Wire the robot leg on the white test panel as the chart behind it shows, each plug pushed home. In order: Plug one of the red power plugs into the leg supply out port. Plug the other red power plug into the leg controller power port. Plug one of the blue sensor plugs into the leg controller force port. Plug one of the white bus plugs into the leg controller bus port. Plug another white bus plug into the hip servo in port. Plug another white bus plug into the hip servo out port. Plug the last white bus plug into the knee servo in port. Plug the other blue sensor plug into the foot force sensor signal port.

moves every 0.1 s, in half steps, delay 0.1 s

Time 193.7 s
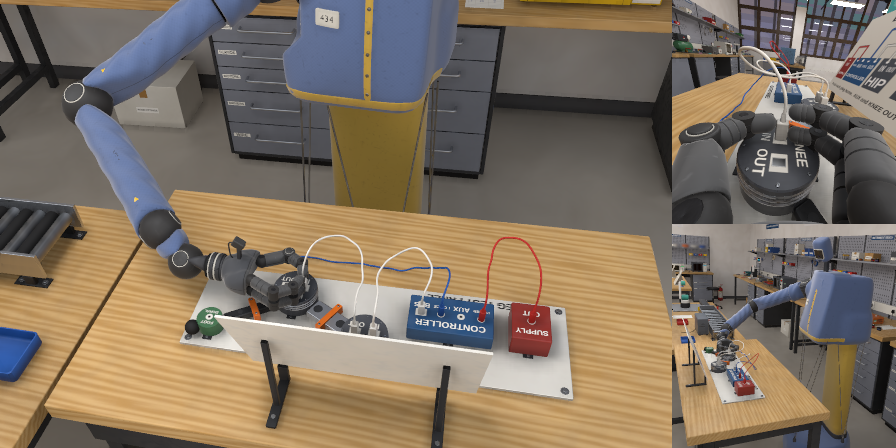C543 R470740459598506479480494402013t500479659i515514660m485515661e336697575

Ri500495500
Ri500495500
Rt500506497i500498498m500495498
Rt500513494i500493495m500490496
Rt500519490i500489492m500485493
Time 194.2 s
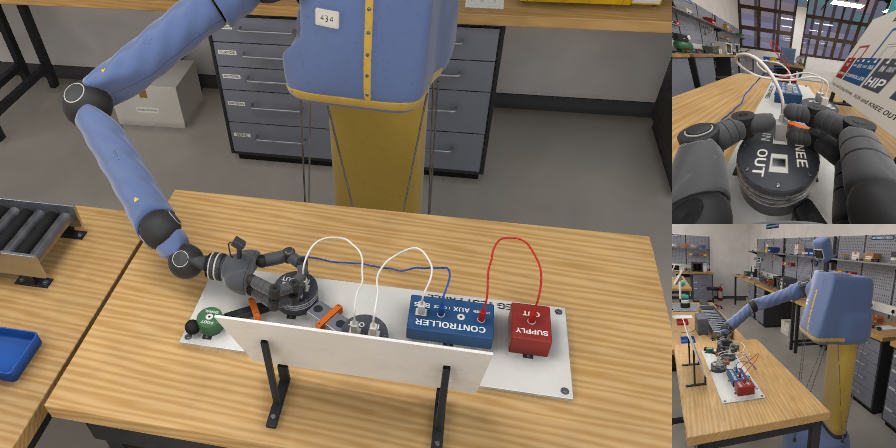C543 R470740459598506479480494402010t500479658i515509660m485514659e336697575

Rt500518490i500488493m500485493
Rt500517490i500488493
Rt500517490i500488493m500484493
Ri500487493m500484492
Rt500518490
R504500500t500521487i500485491m500481490
R504504500t500523485i500483490m500480489
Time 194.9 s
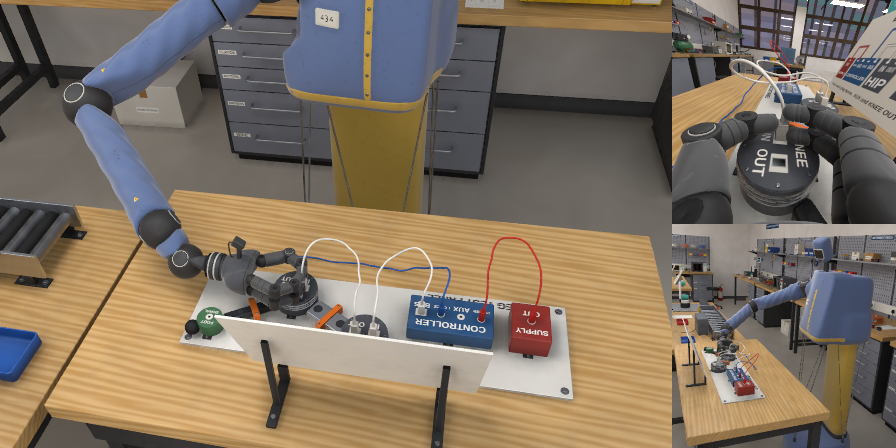C543 R470740459598506479480494402006t500482658i515508659m485513660e336697575

R504508500m500479489
R504512500
R504514500i500483489
R504518500
R504522500
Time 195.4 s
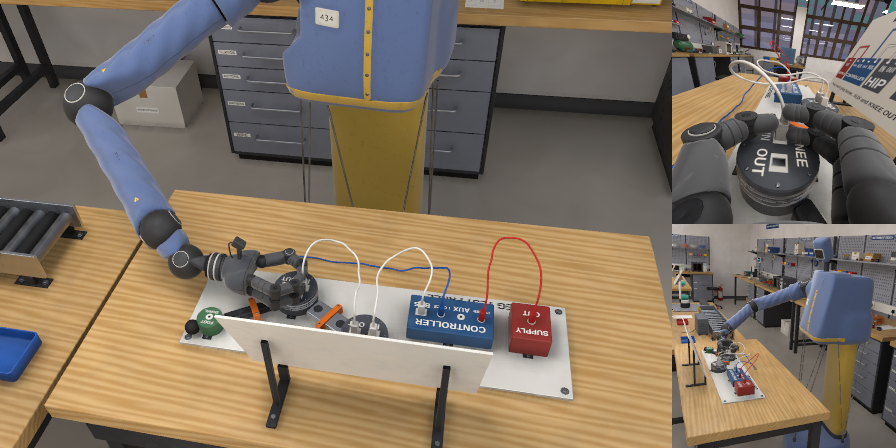C543 R470740459598506479480494402006t500482659i515507659m485513660e337697575

R504526500
R503498499
hold
R504500500
hold
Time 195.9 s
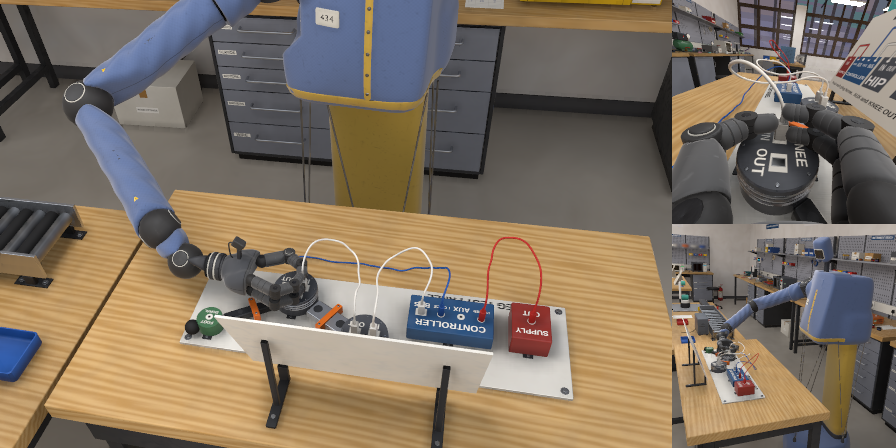C543 R470740459598506479480494402006t500482659i515507659m485513660e336697575

hold
hold
R504500500500498500500t500523485i500485490m500480489
Rt500514492i500495495m500490494
R502500501t500500498i500509499m500504498
